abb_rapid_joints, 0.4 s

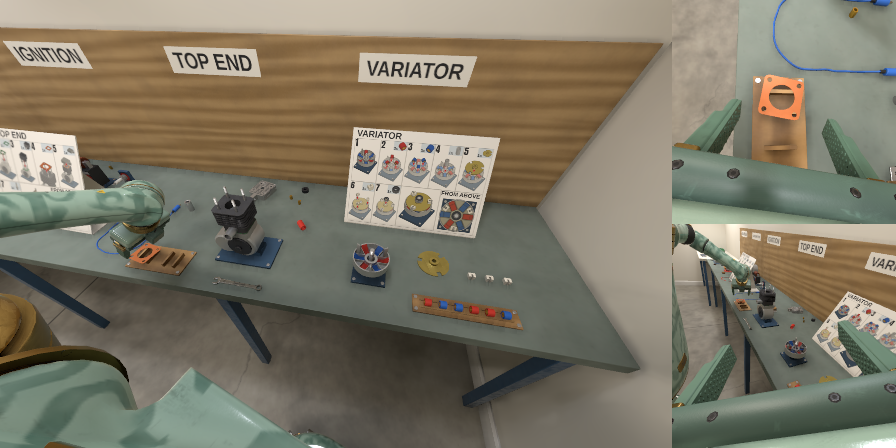R joints 11 38 29 131 -89 97 -86, 353 -235 352, 25 96 -12, 91 -19 36, 110. L joints 80 96 -102 103 73 -87 -39, 306 677 90, -4 60 -80, 100 6 0, 88. Torso joints 321. Base. Camera 146 35 560, 65 30 -70, 43 -90 0
T_ROB_R: MoveAbsJ [10.6,37.9,29.4,130.7,-88.7,96.6,-86.4], vmax, fine, tool0;
T_ROB_R: g_MoveTo 110.0;
T_ROB_L: MoveAbsJ [80.2,96.3,-101.7,102.6,72.5,-87.4,-38.7], vmax, fine, tool0;
T_ROB_L: g_MoveTo 88.0;
Set_torso [321.1];
Set_base [0.0,0.0,0.0];

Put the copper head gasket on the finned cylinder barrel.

T_ROB_R: MoveAbsJ [10.6,37.9,29.5,130.6,-88.6,96.6,-86.4], vmax, fine, tool0;
T_ROB_L: MoveAbsJ [76.1,92.3,-105.2,92.7,68.1,-75.4,-42.0], vmax, fine, tool0;
T_ROB_L: g_MoveTo 72.0;
Set_base [0.0,-0.2,0.0];
